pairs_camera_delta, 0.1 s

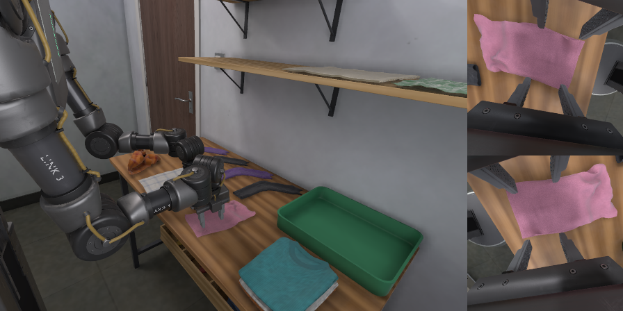R -71 209 805, 0 83 56, 86 -29 42, 56. L -120 167 888, 11 91 41, -86 30 -42, 56. Base. Camera 585, 5 -91 -41

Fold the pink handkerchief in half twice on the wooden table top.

R: position x=-1 y=+0 z=-1 | L: position x=-1 y=+0 z=-1 | base forward=+0 left=+0 turn_left=+0.0
